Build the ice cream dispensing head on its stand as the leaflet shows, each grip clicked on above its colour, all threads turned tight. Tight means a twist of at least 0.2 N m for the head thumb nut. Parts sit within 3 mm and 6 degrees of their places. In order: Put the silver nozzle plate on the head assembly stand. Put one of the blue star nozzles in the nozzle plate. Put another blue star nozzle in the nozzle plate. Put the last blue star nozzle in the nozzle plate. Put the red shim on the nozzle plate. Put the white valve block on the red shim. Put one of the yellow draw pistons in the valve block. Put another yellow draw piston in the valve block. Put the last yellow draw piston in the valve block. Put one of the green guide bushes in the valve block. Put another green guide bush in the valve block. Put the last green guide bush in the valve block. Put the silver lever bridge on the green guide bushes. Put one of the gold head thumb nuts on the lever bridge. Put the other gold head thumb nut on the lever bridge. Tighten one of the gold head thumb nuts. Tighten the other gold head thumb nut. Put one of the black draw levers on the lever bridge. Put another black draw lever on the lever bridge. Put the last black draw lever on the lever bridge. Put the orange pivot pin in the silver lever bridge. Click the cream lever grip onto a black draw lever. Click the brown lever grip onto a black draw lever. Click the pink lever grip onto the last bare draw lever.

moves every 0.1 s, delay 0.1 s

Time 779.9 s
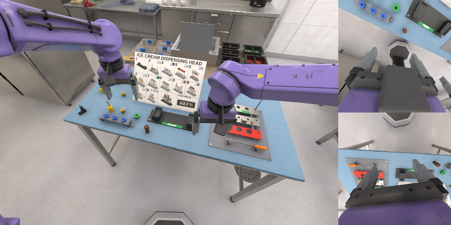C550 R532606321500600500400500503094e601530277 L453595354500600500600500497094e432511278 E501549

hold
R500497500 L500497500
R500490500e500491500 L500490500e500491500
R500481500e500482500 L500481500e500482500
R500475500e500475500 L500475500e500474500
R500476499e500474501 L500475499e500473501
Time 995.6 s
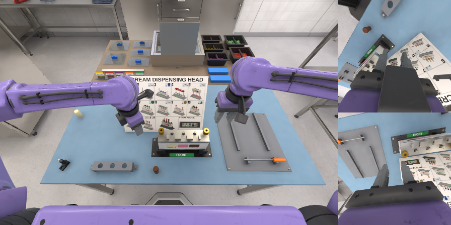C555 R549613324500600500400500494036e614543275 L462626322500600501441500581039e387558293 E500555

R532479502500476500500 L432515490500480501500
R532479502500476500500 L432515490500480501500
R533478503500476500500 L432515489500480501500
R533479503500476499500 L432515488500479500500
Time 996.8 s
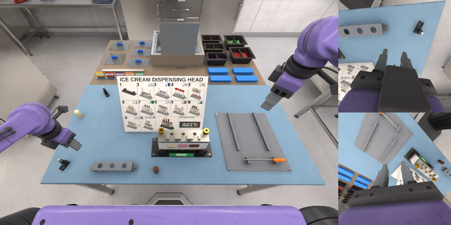C555 R580591327500600500435500424036e626553258 L396640309501600501403500523039e363578234 E500555

R510494501 L443522479499483501500
L453528484500485501500
L469532489
L483531494500495501500
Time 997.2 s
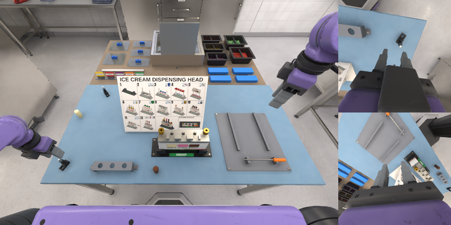C555 R584589327500600500442500418036e627554257 L378648303500600500400500504039e366581221 E500555

L493521497
R501500500 L498511499
hold
hold
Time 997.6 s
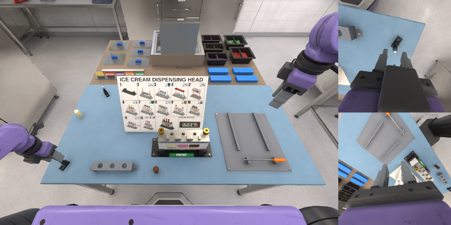C555 R584589327500600500442500418036e626554257 L375655301500600500400500501039e366582220 E500555

hold
hold
L499510501
L498521501500499499500
L498531501
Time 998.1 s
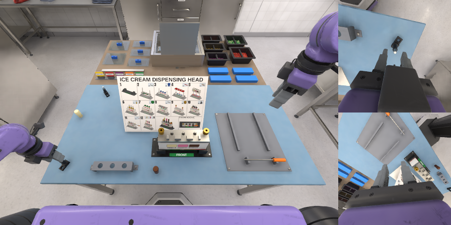C555 R584589327500600500442500419036e626554257 L374656302499600500400499501039e366582220 E500555

L499534500
L500530500
L500523499
L500513500
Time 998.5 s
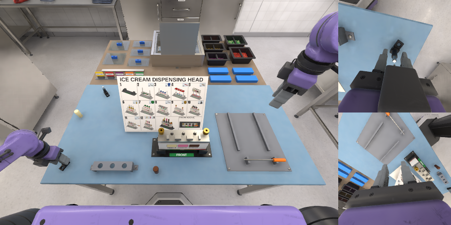C555 R584589327500600500442500419036e627554257 L374667302500600500400500500039e365581224 E500555

hold
R500500500
hold
L500500500500500500461
hold
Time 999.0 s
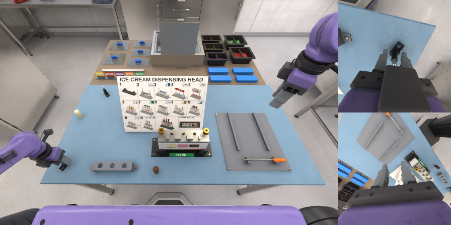C555 R584589327500600500442500419036e626554257 L374669302500600500400500500039e364581225 E500555

hold
hold
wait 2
R500500500500499500500 L501486500
L503472501500499500500
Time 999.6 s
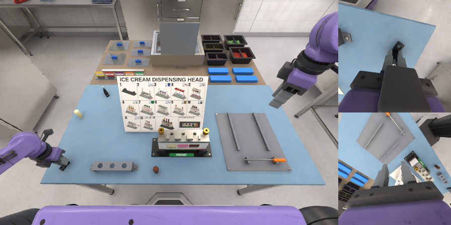C555 R584589327500600500442500419036e626554257 L374669302500600500400500500015e365581225 E500555

L510459504500493500500
R500500500500499500500 L519457506500487500500
L528465509500481500500
L534475512500478500500
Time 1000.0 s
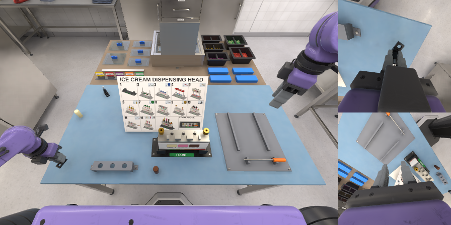C555 R584589327500600500443500418036e627554257 L377658303500600500400500494015e365581223 E500555

L536484513500475500500
L537487513500475500500
L537488513500474500500
L538488513500475500500
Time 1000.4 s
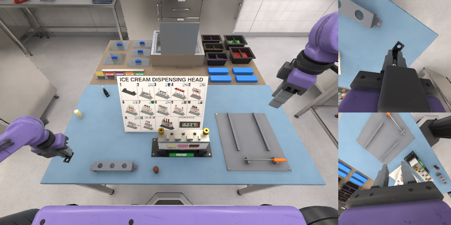C555 R584589327500600500443500418036e626554257 L388651306500600500405500468015e364579228 E500555

L537488513500474500500
L538488513500475499500
L537487513500474499500
L537487513500475499500
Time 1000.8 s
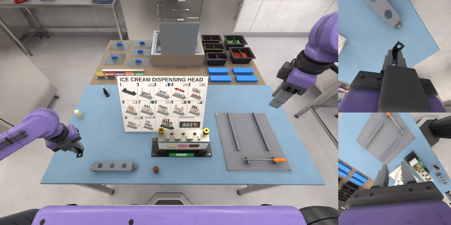C555 R584589327500600500443500418036e626554257 L401647311500600500419500442015e362576238 E500555

L538487513500474500500
L537487513500475500500
L538487512500474500500
L537488512500475500500
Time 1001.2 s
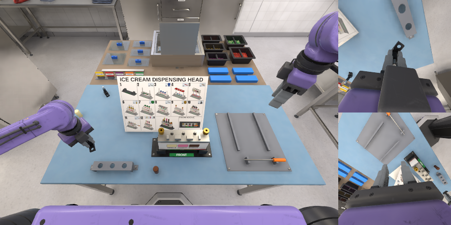C555 R584589327500600500443500418036e626554257 L413643315500600500439500421015e363573250 E500555

L537488511500474500500
L537488510500475500500
L537487509500474499500
L537487507500475499500
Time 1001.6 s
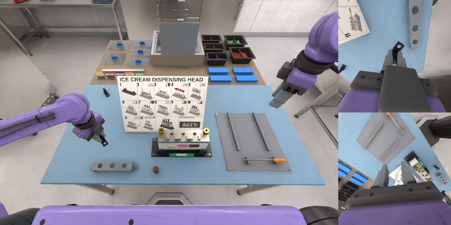C555 R584589327500600500443500418036e626554257 L426639319499600500465500406015e366569263 E500555

L537487506500474499500
L538487504500475500500
L538488503500474500500
L537488502500475500500
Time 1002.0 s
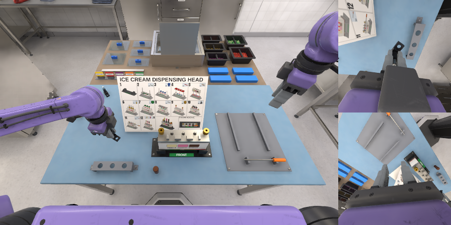C555 R584589327500600500443500418036e626554257 L438635321500600500494500400015e371564274 E500555

L537488500501475500500
L537487499501475499500e523485526
L537487498500474499500e523483524
L537487497500474499500e526484524
